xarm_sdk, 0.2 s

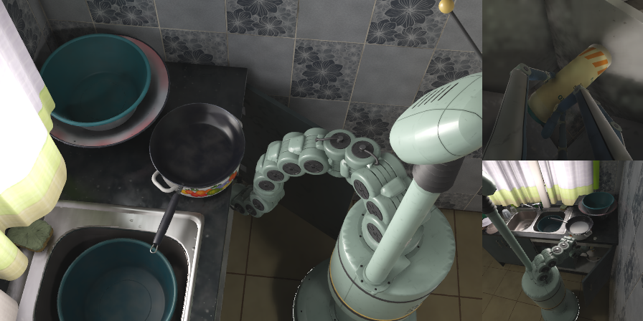R 668 229 640, 90 21 -37, -23 97 -1, 74, tips 0 -34 193, -37 12 116, 27 37 194, -29 39 194, -99 -32 190. Camera -198 647 2446, 38 -28 -88, -62 -78 -2
arm.set_servo_cartesian([667.7, 228.8, 639.8, -178.3, 68.1, -164.9])
arm.set_gripper_position(345)
arm.move_thumb(0.0, -34.4, 192.5)
arm.move_index(-37.1, 12.1, 115.9)
arm.move_middle(27.2, 37.5, 193.9)
arm.move_ring(-28.6, 39.4, 193.7)
arm.move_little(-98.5, -32.0, 190.4)

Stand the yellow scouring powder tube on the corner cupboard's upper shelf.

arm.set_servo_cartesian([667.1, 228.8, 639.1, -178.2, 68.0, -164.8])
arm.set_gripper_position(571)
arm.move_thumb(0.0, -63.4, 194.5)
arm.move_index(-37.3, 12.4, 116.5)
arm.move_middle(40.9, 56.0, 193.8)
arm.move_ring(-42.6, 58.4, 192.7)
arm.move_little(-98.6, -31.8, 190.5)
